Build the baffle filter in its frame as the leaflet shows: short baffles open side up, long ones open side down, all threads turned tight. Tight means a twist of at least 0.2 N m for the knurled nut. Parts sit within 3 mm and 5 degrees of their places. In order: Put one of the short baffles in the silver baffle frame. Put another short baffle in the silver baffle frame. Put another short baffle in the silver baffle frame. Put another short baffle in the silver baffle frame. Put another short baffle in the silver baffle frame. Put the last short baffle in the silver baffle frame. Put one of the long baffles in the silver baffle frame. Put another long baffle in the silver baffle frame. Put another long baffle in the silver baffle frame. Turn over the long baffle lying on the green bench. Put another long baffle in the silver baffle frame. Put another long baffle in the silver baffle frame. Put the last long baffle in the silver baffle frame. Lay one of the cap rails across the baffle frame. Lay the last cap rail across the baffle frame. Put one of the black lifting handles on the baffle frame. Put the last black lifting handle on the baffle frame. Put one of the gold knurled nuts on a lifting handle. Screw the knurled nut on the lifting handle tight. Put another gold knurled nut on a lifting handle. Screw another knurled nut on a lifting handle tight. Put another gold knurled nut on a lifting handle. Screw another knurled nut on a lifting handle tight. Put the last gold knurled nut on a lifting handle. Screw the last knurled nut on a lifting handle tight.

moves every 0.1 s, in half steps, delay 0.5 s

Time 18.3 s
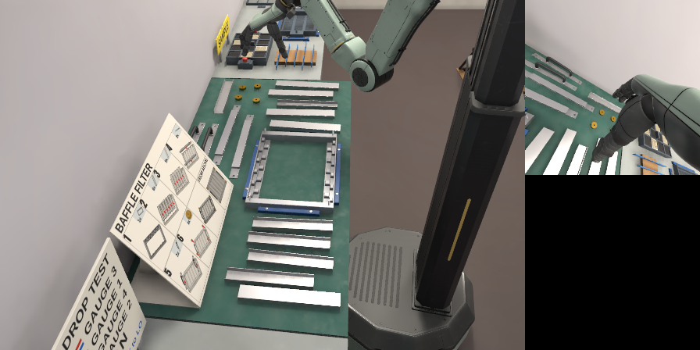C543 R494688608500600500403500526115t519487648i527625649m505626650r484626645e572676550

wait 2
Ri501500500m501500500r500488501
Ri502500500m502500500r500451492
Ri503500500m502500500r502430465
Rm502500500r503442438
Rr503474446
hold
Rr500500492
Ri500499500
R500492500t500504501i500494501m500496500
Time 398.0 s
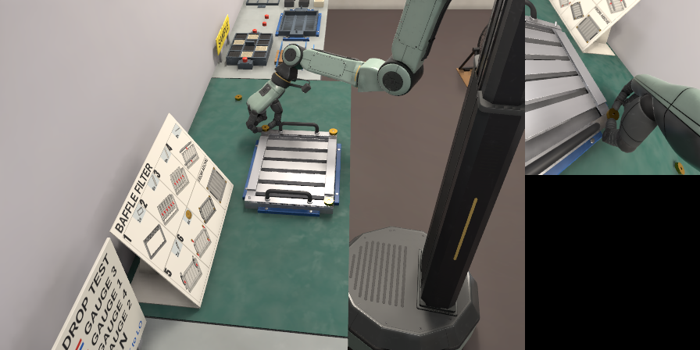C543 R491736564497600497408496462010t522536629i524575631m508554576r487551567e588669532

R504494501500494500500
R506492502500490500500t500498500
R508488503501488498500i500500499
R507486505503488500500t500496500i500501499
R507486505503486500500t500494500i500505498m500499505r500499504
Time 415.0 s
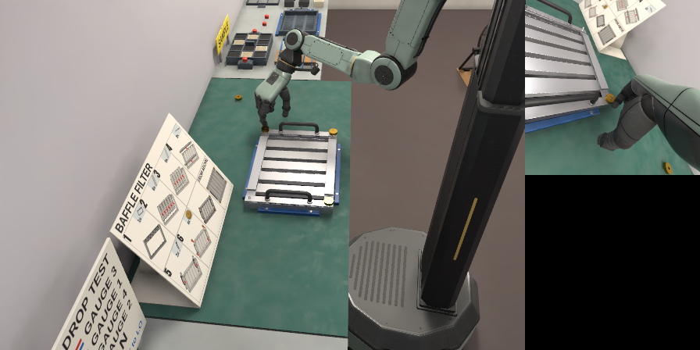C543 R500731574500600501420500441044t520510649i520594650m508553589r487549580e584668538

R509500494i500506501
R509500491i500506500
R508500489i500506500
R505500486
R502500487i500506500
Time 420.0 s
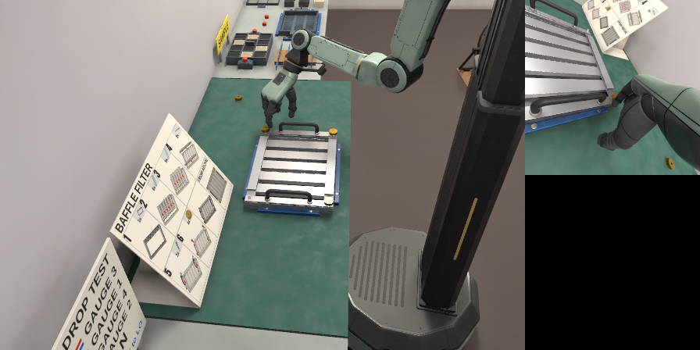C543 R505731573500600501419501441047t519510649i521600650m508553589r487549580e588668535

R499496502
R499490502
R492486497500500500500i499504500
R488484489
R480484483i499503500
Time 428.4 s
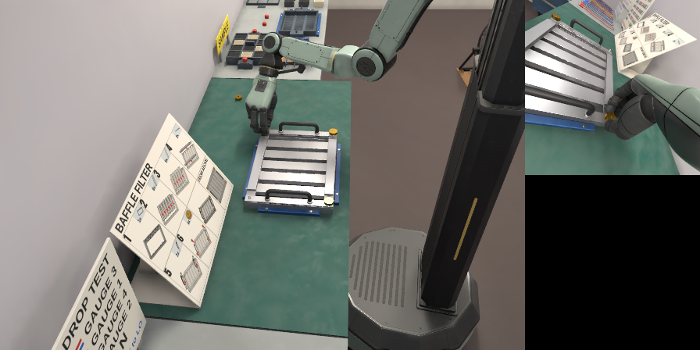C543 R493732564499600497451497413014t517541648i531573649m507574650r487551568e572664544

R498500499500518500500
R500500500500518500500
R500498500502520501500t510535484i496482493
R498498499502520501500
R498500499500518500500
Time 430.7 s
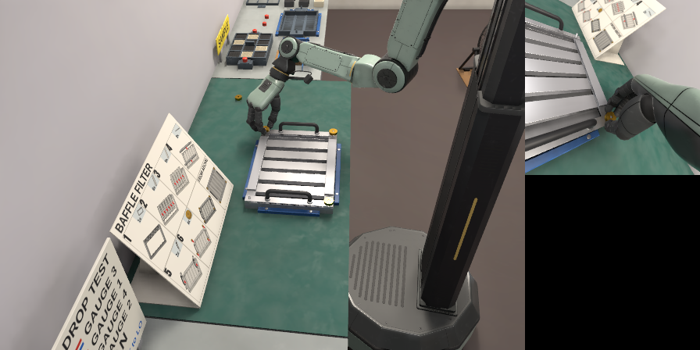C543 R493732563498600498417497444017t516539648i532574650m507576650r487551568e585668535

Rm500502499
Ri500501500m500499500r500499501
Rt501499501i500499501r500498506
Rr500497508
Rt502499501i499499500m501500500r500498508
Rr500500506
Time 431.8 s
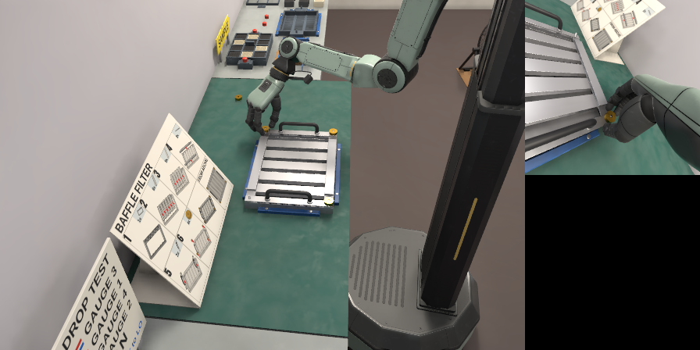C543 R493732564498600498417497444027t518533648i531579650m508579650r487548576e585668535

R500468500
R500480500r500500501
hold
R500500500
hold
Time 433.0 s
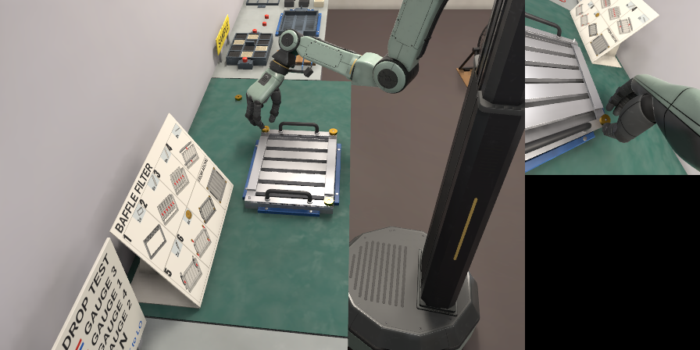C543 R493726564498600498417497444027t519533648i531579650m508579650r487549580e585668534

Rm500500491
Rm500500497
hold
hold
R491490523500514500500t500508501i500498500
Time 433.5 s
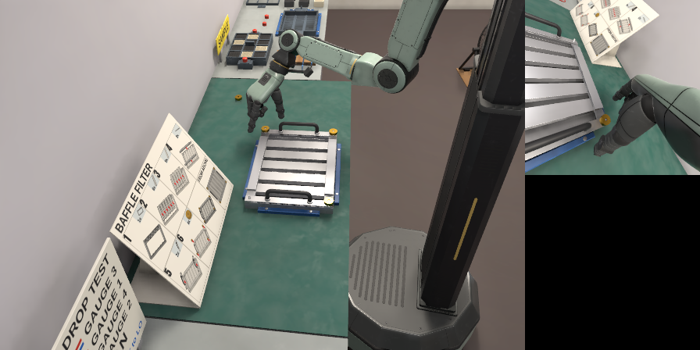C543 R493726564498600498417497444076t519492649i523621650m508552599r487549580e585668534

R481482548500528500500t500512501i500495500
R468486576501544498500t500513501i500493500
R458496597501558498500t500511500i500496498
R452500608501564498500t500511500i500497498
R452500613503566500500t500510499i499496499
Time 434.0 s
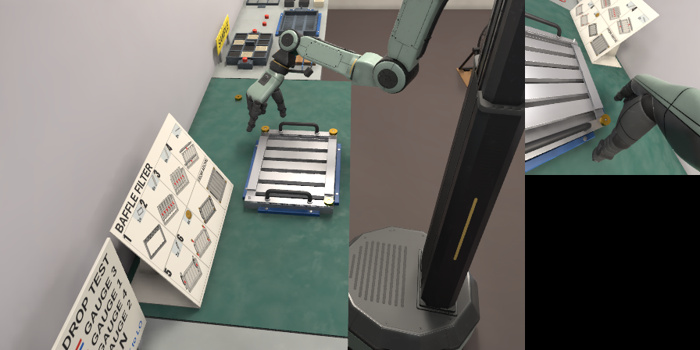C543 R493726564498600498416497445079t519488647i520620650m508553590r487549580e585668534

R453502614503566500500t500510492i499493500
R454504612503566500500t502511485i500490496
R455512608503564500500t502509483i501490490
R455524601503560500500t502506488i502490485
R462536584504550501500t501506494i502491485
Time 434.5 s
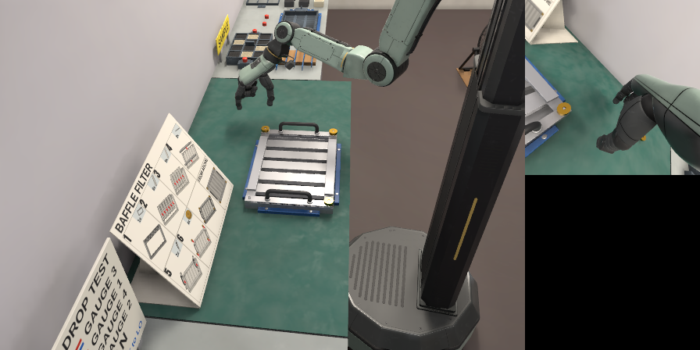C543 R482723589499600498400499492054t519507648i520609650m508553590r487549580e579666541

R473546562504536501500t500506498i502491491
R486546534504522501500t500504499i500499501m500500499
R495536511504510501500t501510498i501494501m500500497r500500497
R500520500t500497500i500499498m501500500r500499500
Rt500498501i500500497m500500501
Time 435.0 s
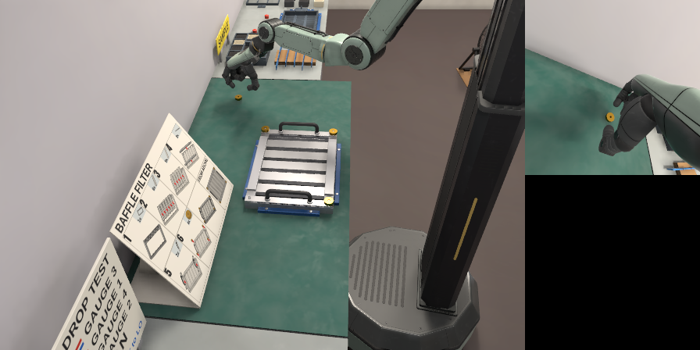C543 R470728619500600498413501550031t522523630i521592637m508553590r487549580e565660553

Ri500501498
hold
R500502500
hold
hold
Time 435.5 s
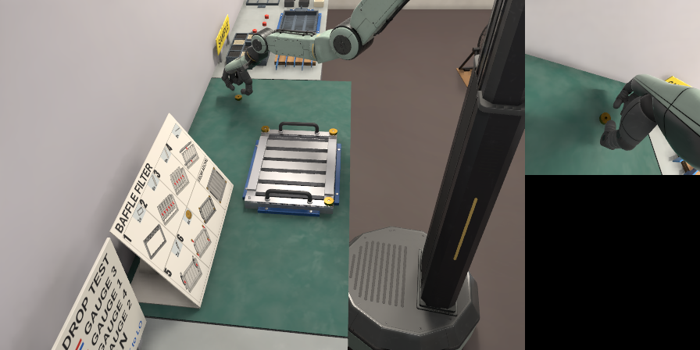C543 R467736626500600500421500562021t522529628i522585631m508553589r487548579e558654558

hold
R498510499
R497520498
R498524499
R500524500
R500524500
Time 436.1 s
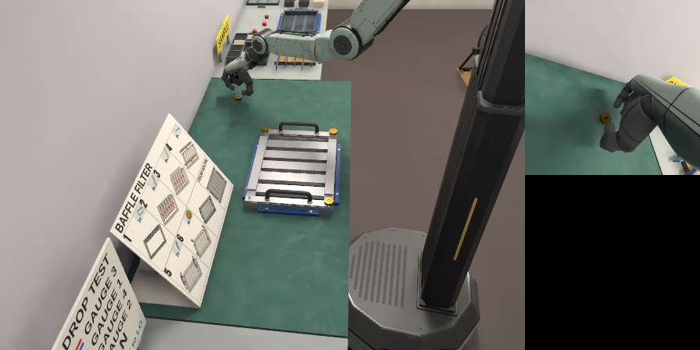C543 R467737626500600500421500562023t522527629i522586630m508553590r487548580e558655558

R500520500
hold
R501504498
hold
hold
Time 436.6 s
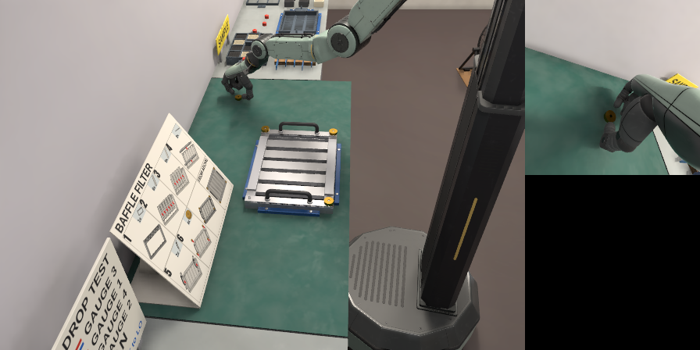C543 R467742625500600500421500562023t522527629i522585630m508553590r487548580e556653560

Rt500502500i500499501
Rt500505500i500495501
hold
Ri501495500
Rt500502500i501495500
Ri501495500
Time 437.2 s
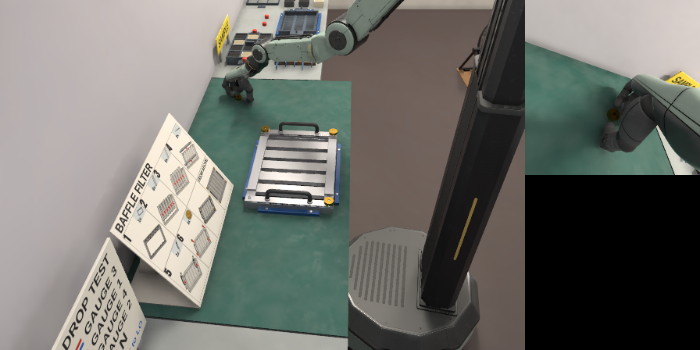C543 R467745625500600500421500562023t522527629i522585630m508553590r487548580e554652561

Rt500502500i500495500
Rt500503500i499500500
Rt500500499i500499499
Rt500502498i500497498m500500498r500501498
Rt500503498i501494498m500500496r500500496
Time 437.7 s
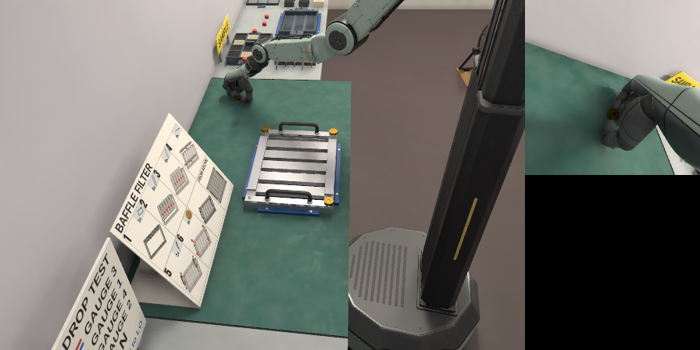C543 R467745625499600500421499562014t522533629i524578631m508553590r487548580e554652561

Rt501504498
Rt501505498i501494498m500500496r500500496
Rm500500496r500500497
R500496500t500505499i501494498m500500496r500500497
R499486502m500500496r500501497
R500472500
R502456487m500500496r500501497
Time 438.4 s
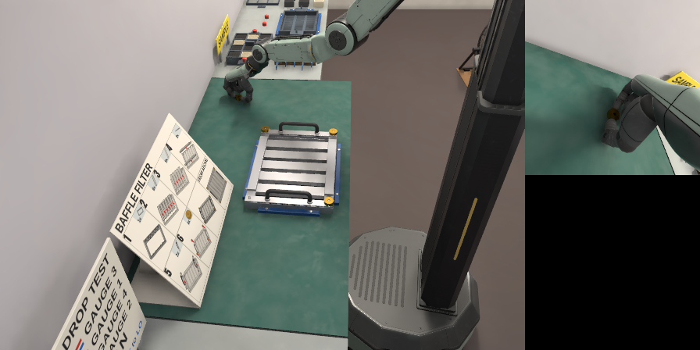C543 R467745625500600500421500562011t522534628i524576630m508553586r487548576e554652561

R503444472
R506446450498502499500t499504498m500501497r500501497
R509454428
R511462412
R511470398501502498500r500502499
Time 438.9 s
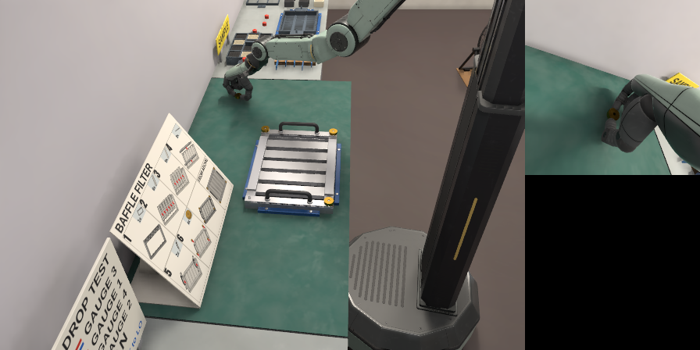C543 R467742625500600500421500562010t523535629i524576630m508553580r487549571e556653559

R514480387
R516488381498502499500
R514492380
R513496382498502499500
R515500383498502499500
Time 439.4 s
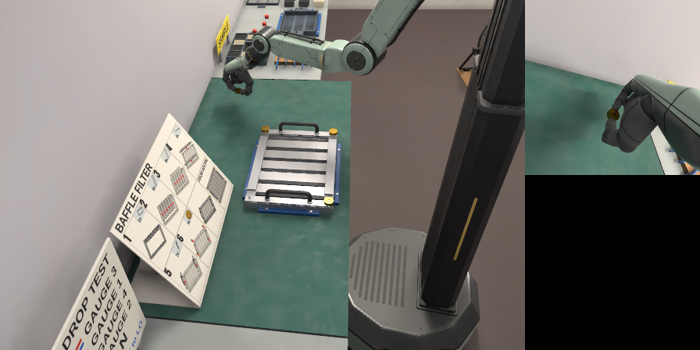C543 R469728610499600500422500563011t522535629i524576630m508554576r487550568e566662546

R516502381498502499500
R514502380498502499500
R514502380498502499500
R514502380
R514502380496502499500
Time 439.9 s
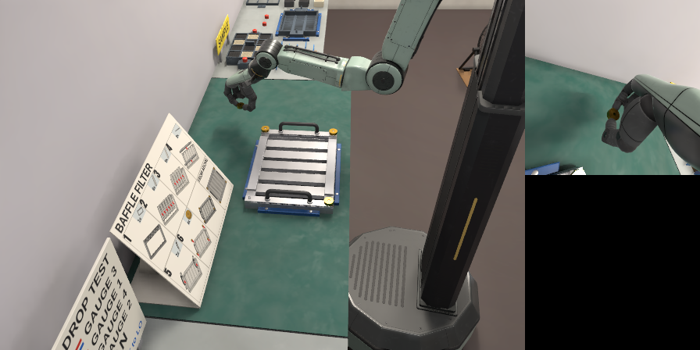C543 R473724578500600501424499565011t522535629i524576630m508554576r487552567e580668531

R513500382
R515502383498502499500
R516502381
R514502380498502499500
R514502380
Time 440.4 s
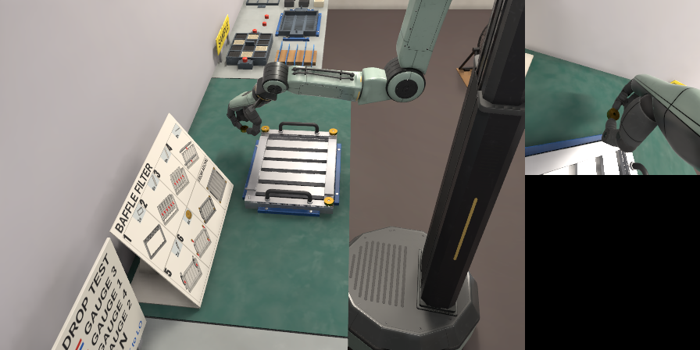C543 R477724545500600501425499566011t522535629i524576630m508554576r487552567e589669524

R515502383497502498500
R511506395
R508520420
R505532447498500499500
R505538476
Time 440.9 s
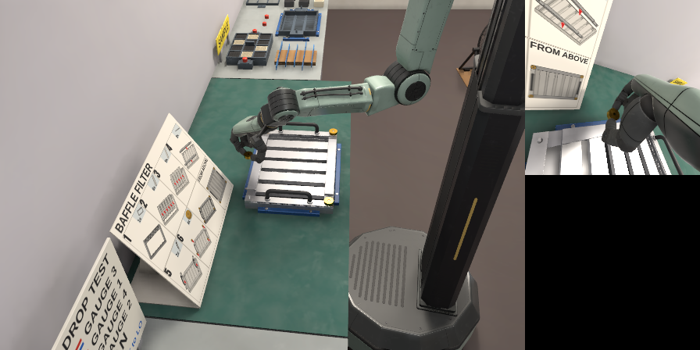C543 R481724512499600501427499569011t522535629i524576630m508554576r487552567e589669521

R501530496
R500516500
hold
hold
hold
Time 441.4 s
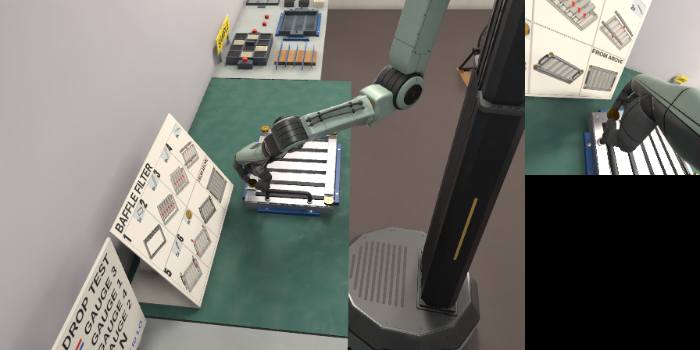C543 R484728488500600501428499570011t522535629i524576630m508554576r487552567e583668514

hold
hold
R495500497502500501500
R491500496
R489502495
R489502495501500498500
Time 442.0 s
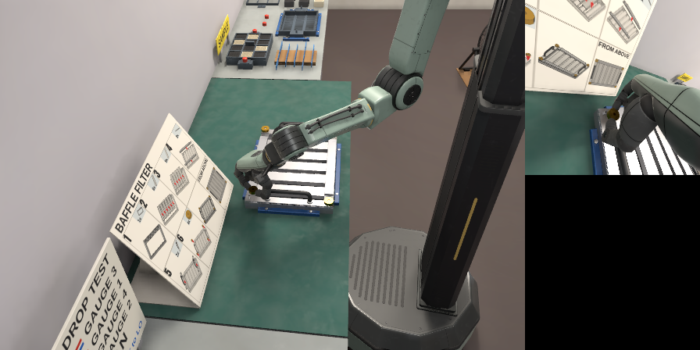C543 R484732487500600500428500570011t522535629i524576630m508554576r487552567e583668514

R492500494
R493502495
R497504498
R500504500
R500506500
R500506500
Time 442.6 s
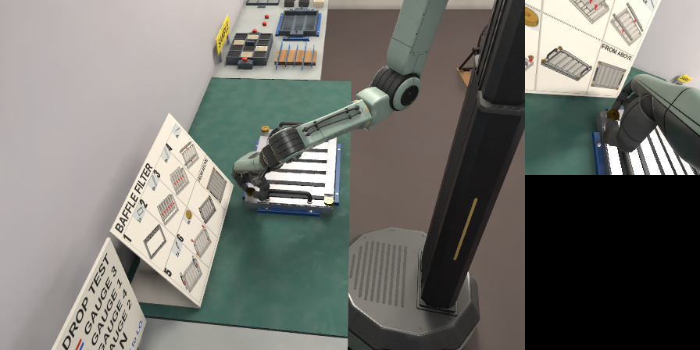C543 R482733486500600501428499570011t522535629i524576630m508554576r487552567e580667513

R500506500
R500510500
R500508500
R500504500499506502500
R500502500500520500500
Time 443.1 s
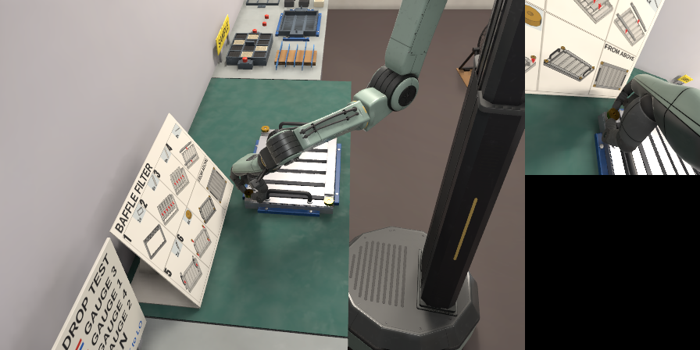C543 R481734485500600501428499570011t522535629i524576630m508554576r487552567e579667512

R501500498500532500500
R501500498500536500500
R501500498500536500500
R501500498501536498500
R501500498501536498500
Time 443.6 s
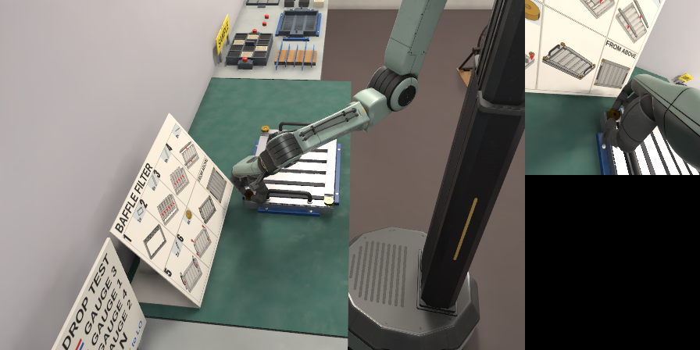C543 R481736486500600501430499571010t522535628i524576630m508554576r487552567e579667512

R501500498501536498500
R501500498500532500500
R501500498500526500500
R500500500501518498500
hold
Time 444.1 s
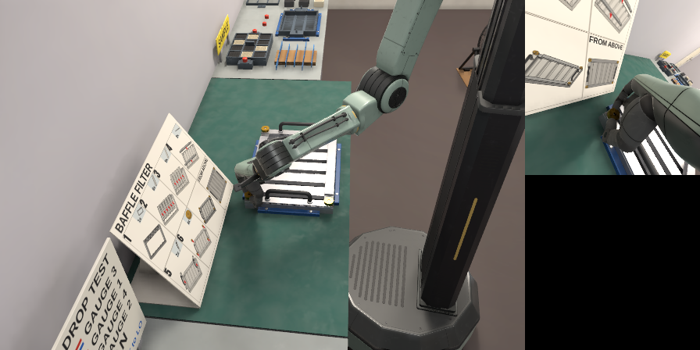C543 R482736485500600501456499590010t522535628i524576630m508554576r487552567e570664505

hold
hold
R501500498t500502499i501496498
Rt500501500i500499500
R502496497498496499500t500499500i500501500
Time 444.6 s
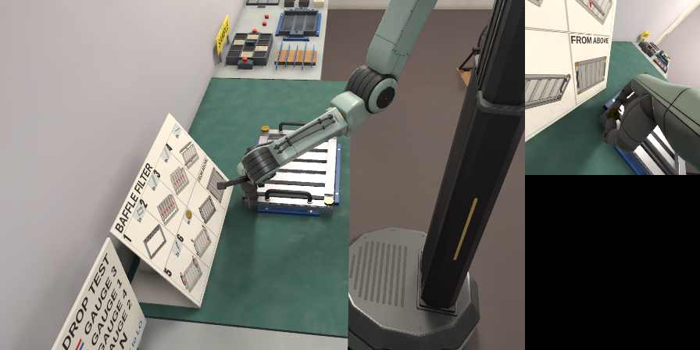C543 R482736485500600501482499598010t522535628i524576630m508554576r487552567e562660500

R503492495500490500500
R502490494499484502500t500498500
R502488494499478502500t500498500i500500499
R503488492500476500500t500496500i500502499
R505488493500476500500t500492501i499507498m500499505r500498505
R505490493499476502500t500490501i498510499m500500507r500498506
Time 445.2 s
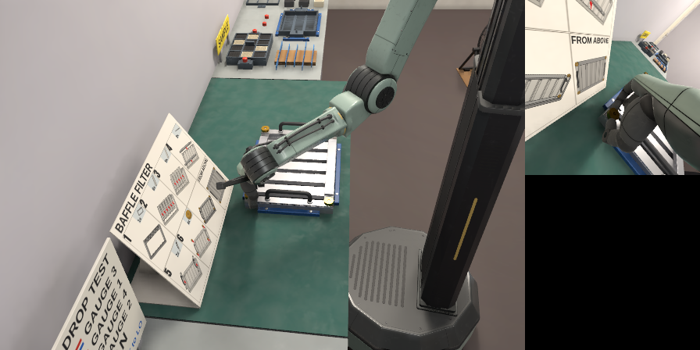C543 R482735485501600501480499598012t522535628i523578631m508554576r487552567e562660500

R505492493499476502500t498490506i498512504m500500507r500499506
R505492496500478500500t496490511i497510510m500500507r500499506
R504492498500482500500t497490515i498507514m500499506r500499506
R504496498499482502500t500491513i499506514r500499505
R505500496499484502500t503495508m500500502
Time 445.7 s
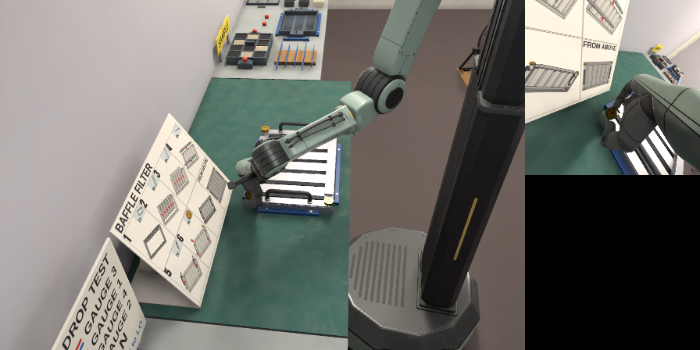C543 R483732483500600500461500592022t522528629i523585630m508553579r487551570e568663504

R506500495500490500500t502498503i500502504m500500501
R505500493t502500501
R504500488
R504500483t500499500
R513500489t498499500
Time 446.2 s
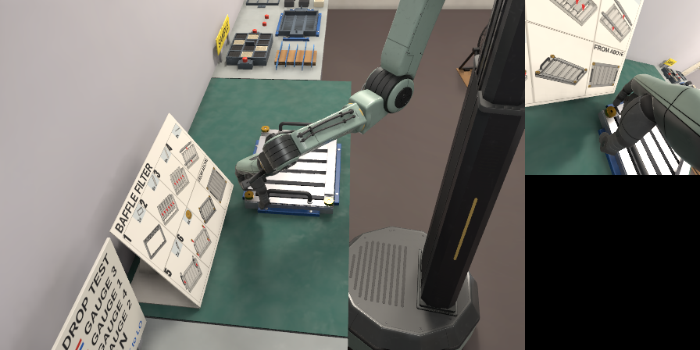C543 R484731482500600500443500582046t519511647i519601648m508552589r487549579e575666508

R521500495t498500500
R525500496i501495500
R525500493i501492501
R522502486i501490501
R517502480i501489501
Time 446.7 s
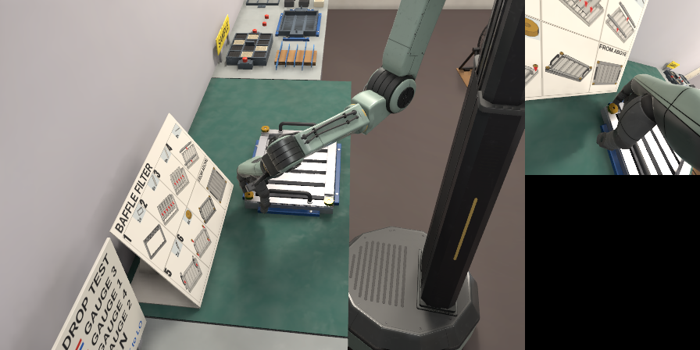C543 R485731479500600500441500581049t521511649i519605650m508552589r487549580e576666508

R509500474i502488501
R498498472i502490500
R491500474i502494500
R487502481i501500500
R482500487i500505500
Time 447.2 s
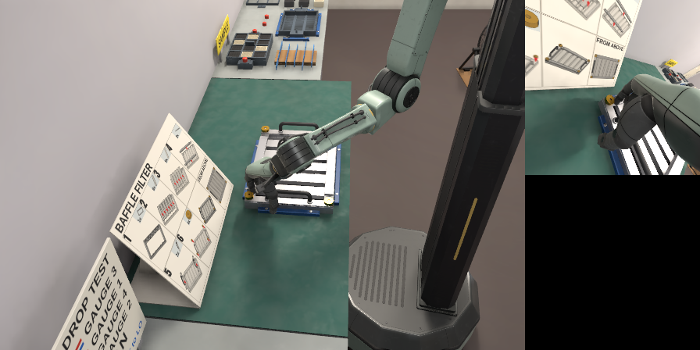C543 R491731478500600500441500581050t519511649i518607650m508552589r487549580e580667509

R480498493i499506500
R478498499
R479500505i500504500
R482502514i500505500
R486500520
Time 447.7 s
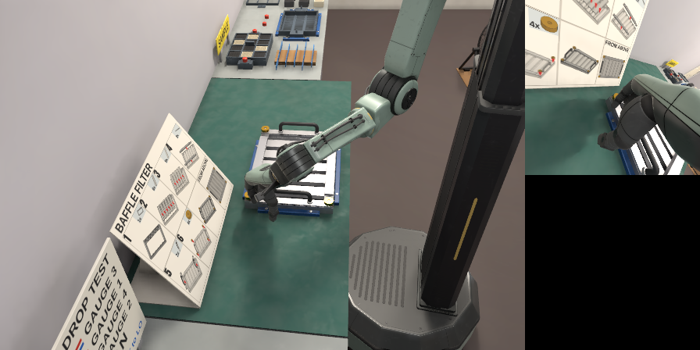C543 R490731471500600500441500581044t520511649i520596650m508552589r487549580e577666506

R493500524i499507500
R500500527i498507499
R507500527i498508499
R517502524i497506499
R523502519
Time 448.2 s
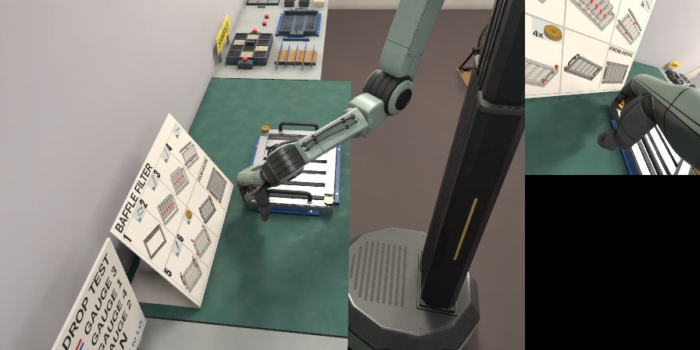C543 R484731472500600500441500581045t520511649i520598650m508552589r487549580e573664504

R526500511i498497500
R526502501i498495500
R523500492i499493501
R519500487i500492501
R516500482i502491501
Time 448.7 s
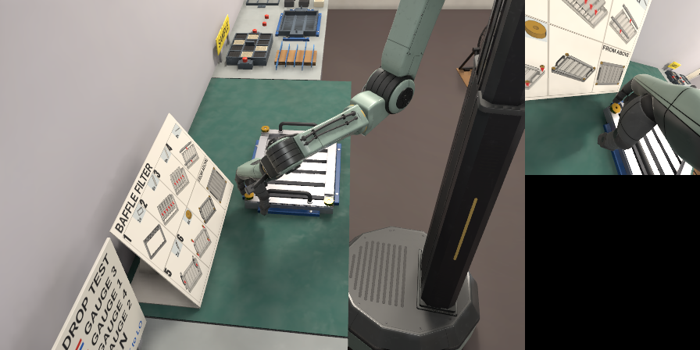C543 R485731478500600500441500580051t519511649i520609649m508552589r487549580e576665507

R509500477i502490501
R500500473i503491501
R491500474i503494500
R486500478
R482500484i501501500
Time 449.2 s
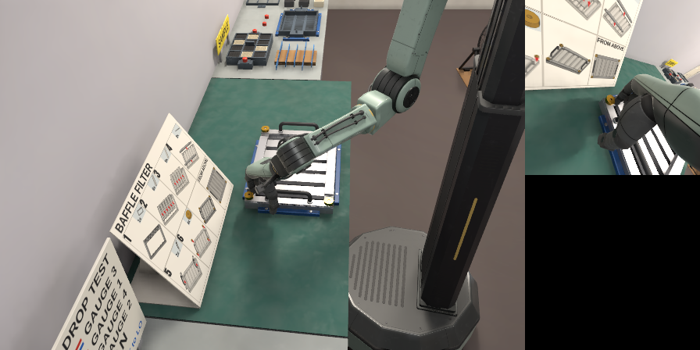C543 R491731478500600500441500581050t519511649i517607649m508552589r487549580e580667509

R479500492i500504500
R478500499i499504500
R481500506i499504500
R482500514
R484500518i499505500
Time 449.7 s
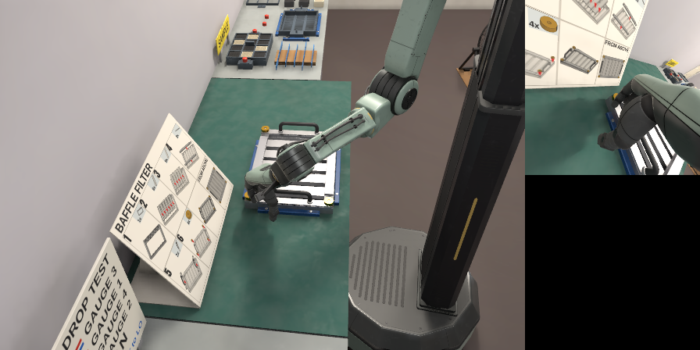C543 R490731471500600500441500581045t520511649i520597650m508552589r487549580e577666506

R493500524i499507500
R500500527i499507499
R507500527i498508499
R517500527i497507499
R525502520i497502500
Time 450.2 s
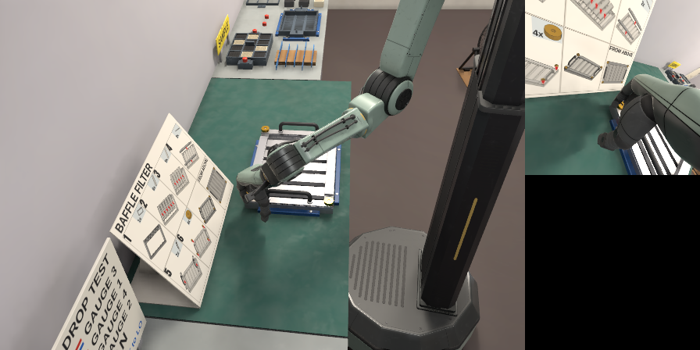C543 R484731472500600500441500581045t520511649i520597650m508552589r487549580e573664504

R525500510i497498500
R526502501i498495500
R525500493i500493500
R519500487i501493501
R514500480i502492501
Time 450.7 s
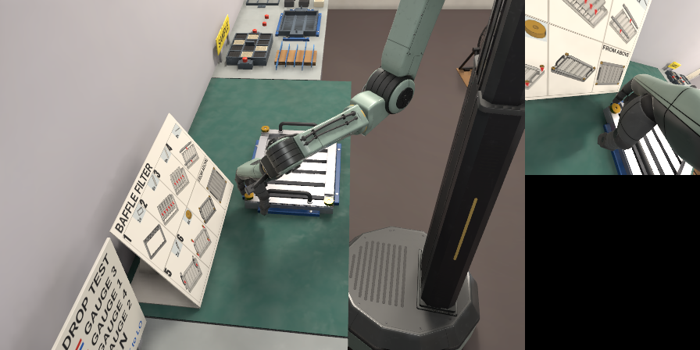C543 R485731478500600500440500580050t519511649i520608649m508552589r487549580e576665507

R507500476i502491501
R500500473i503491501
R491500474
R485500480
R480500486i501501500
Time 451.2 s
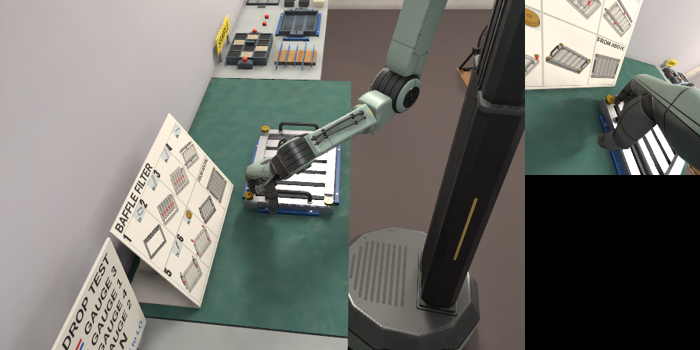C543 R491731478500600500441500581050t519511649i517607649m508552589r487549580e580667509

R480500493i500503500
R478498499i500504500
R479498505i499505499
R482500512
R484500518i499507499
